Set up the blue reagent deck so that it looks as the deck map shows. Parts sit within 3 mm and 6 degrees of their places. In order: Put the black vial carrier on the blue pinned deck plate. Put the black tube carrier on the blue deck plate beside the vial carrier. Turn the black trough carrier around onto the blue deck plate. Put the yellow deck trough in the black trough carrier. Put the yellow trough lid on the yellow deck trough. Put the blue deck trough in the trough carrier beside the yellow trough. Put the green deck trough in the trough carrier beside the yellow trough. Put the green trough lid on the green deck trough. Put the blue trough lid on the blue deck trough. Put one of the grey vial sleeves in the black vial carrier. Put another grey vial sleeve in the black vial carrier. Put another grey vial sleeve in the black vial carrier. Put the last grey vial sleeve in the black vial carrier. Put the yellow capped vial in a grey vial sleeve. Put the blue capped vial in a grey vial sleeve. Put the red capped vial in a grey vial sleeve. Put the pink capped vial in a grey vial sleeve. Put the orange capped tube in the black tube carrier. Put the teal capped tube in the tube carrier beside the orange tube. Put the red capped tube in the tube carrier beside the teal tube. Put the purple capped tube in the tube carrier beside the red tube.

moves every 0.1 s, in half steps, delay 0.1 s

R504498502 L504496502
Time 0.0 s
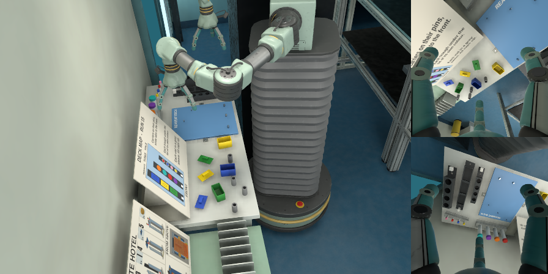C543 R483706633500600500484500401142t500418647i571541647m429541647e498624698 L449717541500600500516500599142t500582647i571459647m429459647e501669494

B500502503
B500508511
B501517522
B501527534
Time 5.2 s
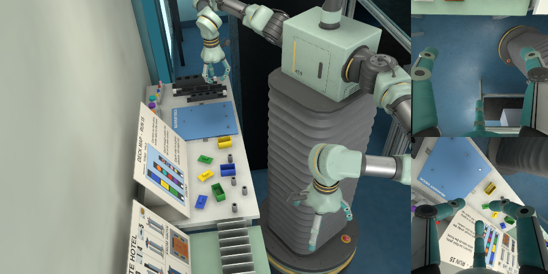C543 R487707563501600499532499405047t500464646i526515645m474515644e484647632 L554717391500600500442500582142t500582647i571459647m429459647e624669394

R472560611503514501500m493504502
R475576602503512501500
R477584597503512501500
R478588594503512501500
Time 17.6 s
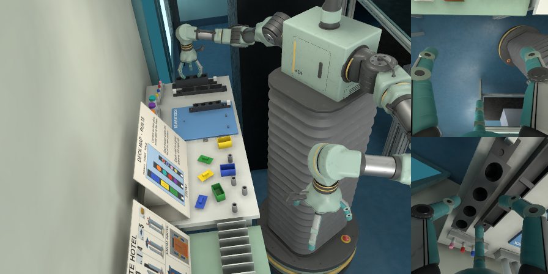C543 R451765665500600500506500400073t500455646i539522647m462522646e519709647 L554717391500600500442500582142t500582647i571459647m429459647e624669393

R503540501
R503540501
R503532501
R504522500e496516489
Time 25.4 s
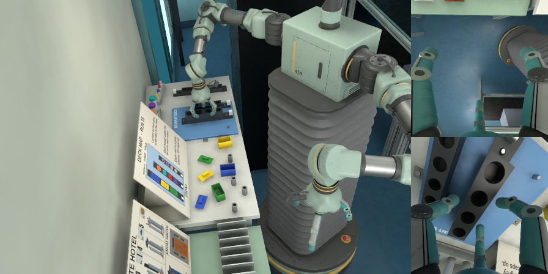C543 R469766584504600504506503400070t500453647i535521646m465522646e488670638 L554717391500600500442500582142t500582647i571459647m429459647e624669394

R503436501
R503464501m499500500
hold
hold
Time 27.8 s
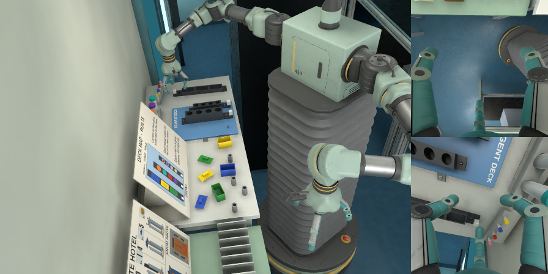C543 R435754623501600497403502524079t500452647i541524647m459524647e496668645 L554717391500600500442500582142t500582647i571459647m429459647e624669394

R560498578503588501500e566506543
R564498572503588501500
R568508570502586499500
R569524568500586500500
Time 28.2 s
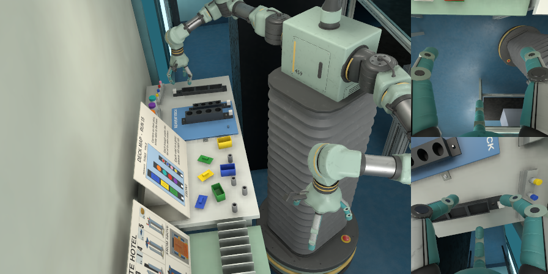C543 R444754637500600499429501571079t500452647i541524647m459524647e508669653 L554717391500600500442500582142t500582647i571459647m429459647e624669393

R564554561500586500500e541500518
R557576553502582499500e518508508
R543574539502568499500e500508500
R527556526502548499500
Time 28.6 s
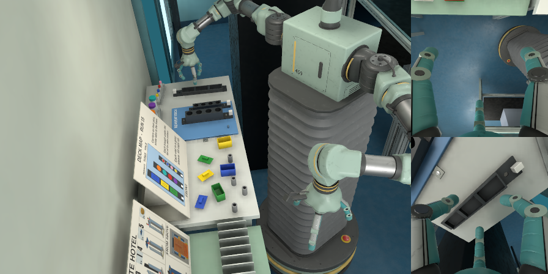C543 R455762648500600499475501597079t500452647i541524647m459524647e517669657 L554717391500600500442500582142t500582647i571459647m429459647e624669393

R515528511500526500500
R508510503
hold
hold
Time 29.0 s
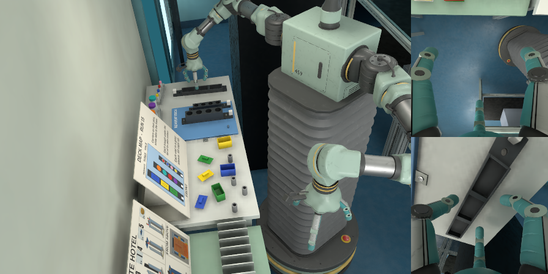C543 R459770651500600500496500600079t500452647i541524647m459524647e516669657 L554717391500600500442500582142t500582647i571459647m429459647e624669393

R504502500
R504508500500500500500
R503520501
R500528500
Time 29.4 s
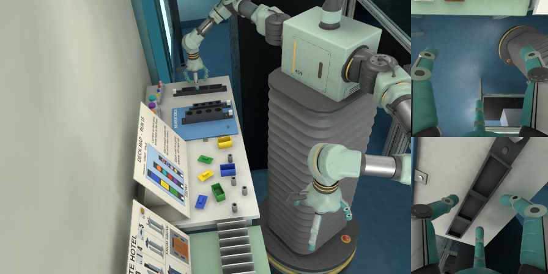C543 R459771652500600500496500600079t500452647i541524647m459524647e515669657 L554717391500600500442500582142t500582647i571459647m429459647e624669393

R502536499e463498482
R502536499e460496479
R503528501e465494481
R503518501e478498487
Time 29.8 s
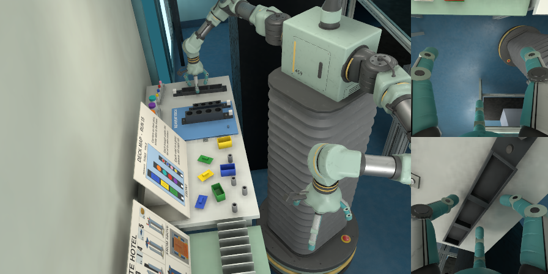C543 R459777651500600500497500600079t500452647i541524647m459524647e510669654 L554717391500600500442500582142t500582647i571459647m429459647e624669393

R502508499e486500492
Re494500496
hold
hold
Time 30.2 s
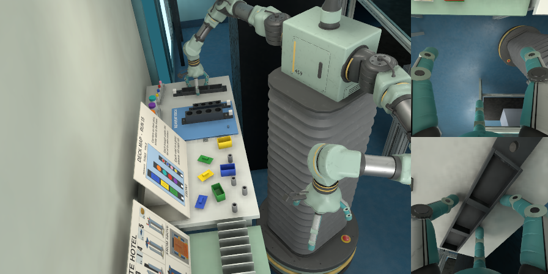C543 R459780652500600500497500600079t500452647i541524647m459524647e507669653 L554717391500600500442500582142t500582647i571459647m429459647e624669393

Rt500504500i496498500m504498500
Rt500512500i490494500m510494500
Rt500512500i490494500m510494500
Rt500512500i490494500m511494500
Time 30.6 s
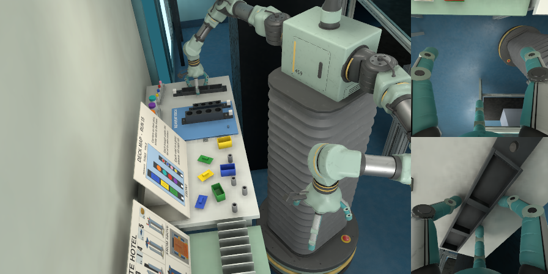C543 R459780652500600500497500600065t500459647i535520647m465521647e507669653 L554717391500600500442500582142t500582647i571459647m429459647e624669393

Rt500503499i496497499m504497499
Rt500510497i489492496m510493496
Rt500516494i482488492m516488492
Rt500517494i484488493
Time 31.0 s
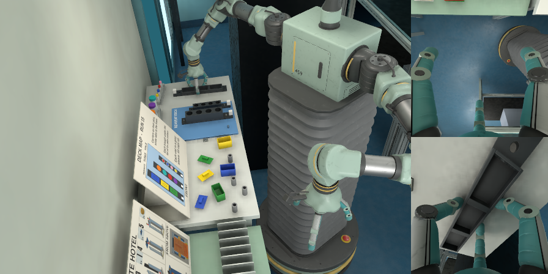C543 R459780652500600500497500600055t500461647i529519646m472519646e507669653 L554717391500600500442500582142t500582647i571459647m429459647e624669393

R502494499t500522493i486486494m514487494
R504480499t500520495i487488495m514488495
R502462495500494500500e517482511
R501430485500478500500m511488495
